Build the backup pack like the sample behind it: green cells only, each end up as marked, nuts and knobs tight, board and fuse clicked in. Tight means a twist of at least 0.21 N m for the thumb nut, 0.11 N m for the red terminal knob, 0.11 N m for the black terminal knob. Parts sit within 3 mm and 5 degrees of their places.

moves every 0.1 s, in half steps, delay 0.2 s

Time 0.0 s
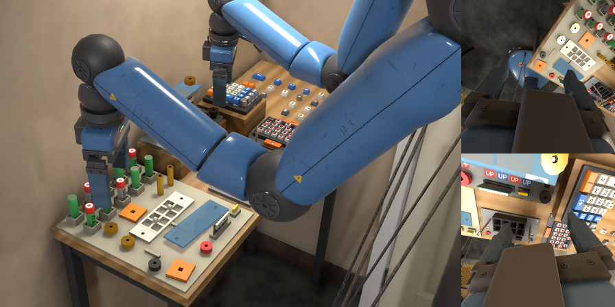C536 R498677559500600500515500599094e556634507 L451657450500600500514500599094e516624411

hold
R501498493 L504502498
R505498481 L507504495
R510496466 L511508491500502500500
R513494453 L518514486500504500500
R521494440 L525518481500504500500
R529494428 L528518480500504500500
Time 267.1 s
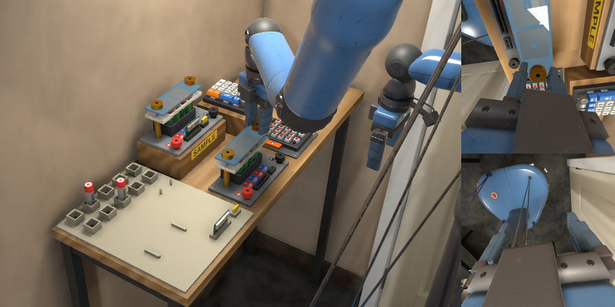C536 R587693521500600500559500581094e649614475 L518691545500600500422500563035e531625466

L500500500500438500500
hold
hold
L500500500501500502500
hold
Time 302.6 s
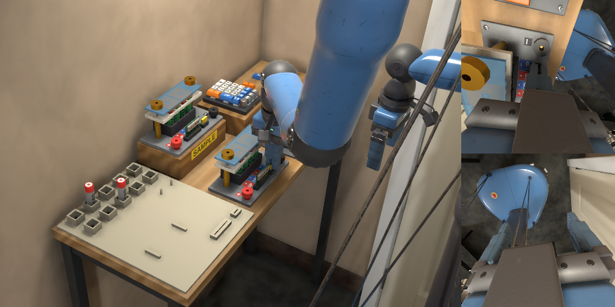C536 R587693521500600500559500581094e649614475 L527708531502600504585500447003e535632451

L501530493
L501534493
L501530493
hold
L501526493
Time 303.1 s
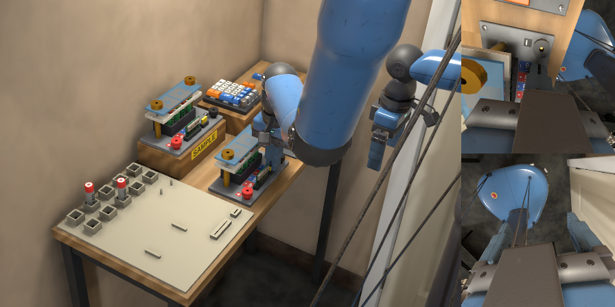C536 R587693521500600500559500581094e649614475 L527709531501600504585501447003e534631452

L500520496
L500514496
L499506498
L499502498
L500496500
hold
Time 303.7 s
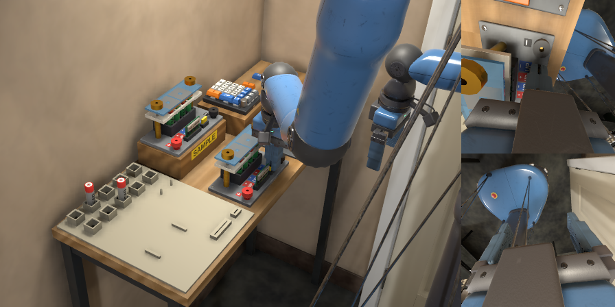C536 R587693521500600500559500581094e649614475 L527709531502600503585500447003e534632451

hold
L500500500
hold
hold
hold
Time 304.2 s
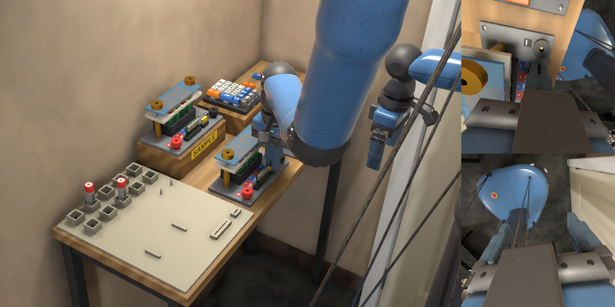C536 R587693521500600500559500581094e649614475 L527709531502600503585500447003e534632452

L500500500500500500512
hold
hold
hold
L499498498
L499488498
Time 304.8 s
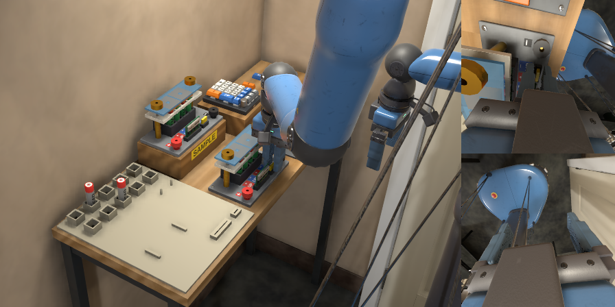C536 R587693521500600500559500581094e649614475 L527709531502600503585500447015e535632451

L500474500
L500452500500496500500
L499432498500494500500
L498416497500488500500
L497406490497478499540
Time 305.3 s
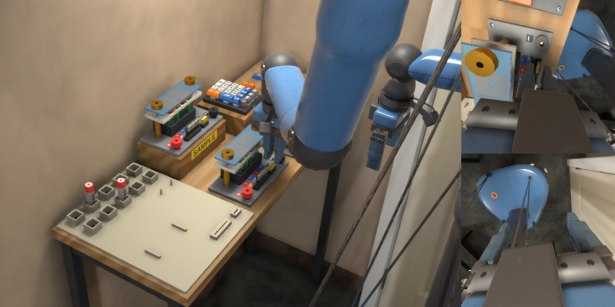C536 R587693521500600500559500581094e649614475 L527700531502600503586500449015e535632450

L490408474497472499540
L480418454497468499540
L472444431496464500540
L467470413496464500540
L463488403497464502540
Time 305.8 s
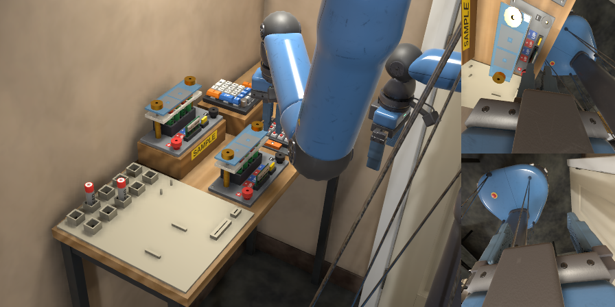C536 R587693521500600500559500581094e649614475 L523676521501600502597499474028e535634442

L462498402497466502527
L465502410497472499500
L470500423498480501500
L479500443498486501500
L486502464498492501500
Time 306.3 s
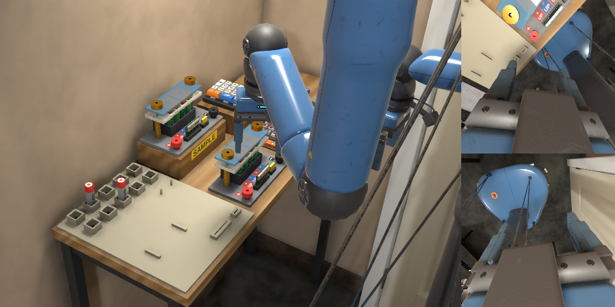C536 R587693521500600500559500581094e649614475 L514674496500600501600500502069e538636422

L492502482
hold
hold
hold
hold
hold
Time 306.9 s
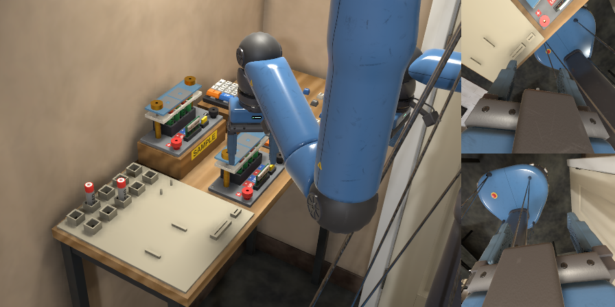C536 R587693521500600500559500581094e649614475 L512674491500600500600500506069e539636419

L501500502
hold
hold
hold
hold
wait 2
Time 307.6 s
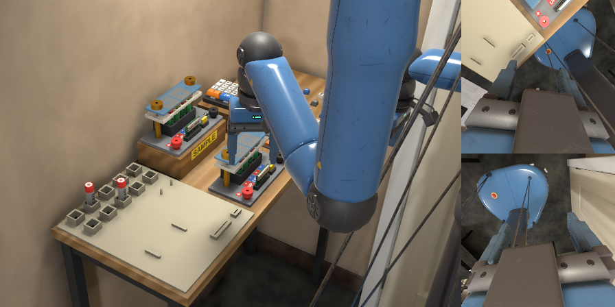C536 R587693521500600500559500581094e649614475 L512674491500600500600500505069e539636419

hold
hold
hold
hold
hold
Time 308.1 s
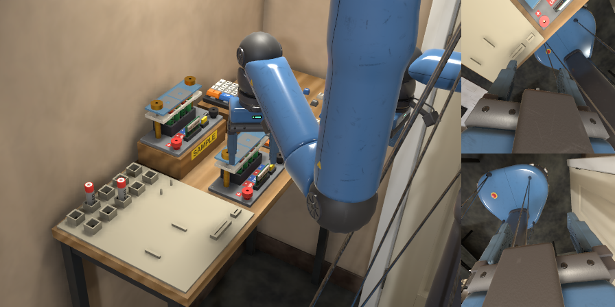C536 R587693521500600500559500581094e649614475 L512674491500600500600500505069e539636419

done
